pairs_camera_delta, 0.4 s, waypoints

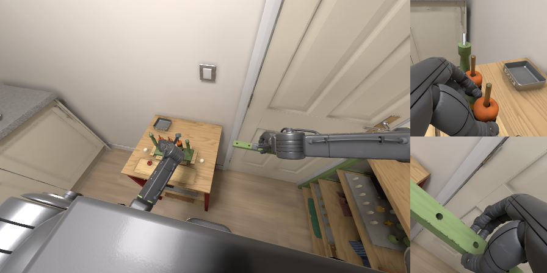R 235 47 563, 0 58 81, 22 -79 57, 23, tips 12 21 104, 20 57 105, 5 57 105, -8 36 47, -18 35 43. L -199 27 760, 14 -12 98, 98 17 -12, 23, tips 12 -15 105, 12 -64 105, 6 -36 60, -8 -34 52, -18 -33 47. Base. Head 12 54. Camera 1581, 0 -59 -81

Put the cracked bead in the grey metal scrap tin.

R: position x=+0 y=+0 z=+0 grip=-15 thumb thumb_x=+1 thumb_y=+15 thumb_z=-4 index index_x=-1 index_y=-9 index_z=-2 middle middle_x=+0 middle_y=-7 middle_z=-2 ring ring_x=+0 ring_y=+0 ring_z=+0 little little_x=+0 little_y=+0 little_z=+0 | L: position x=-29 y=+48 z=-25 grip=+1 thumb thumb_x=+0 thumb_y=+1 thumb_z=+0 index index_x=+0 index_y=+0 index_z=+0 middle middle_x=+0 middle_y=+0 middle_z=+2 ring ring_x=+0 ring_y=+0 ring_z=+3 little little_x=+0 little_y=+0 little_z=+1 | base forward=+0 left=+0 turn_left=+0.0
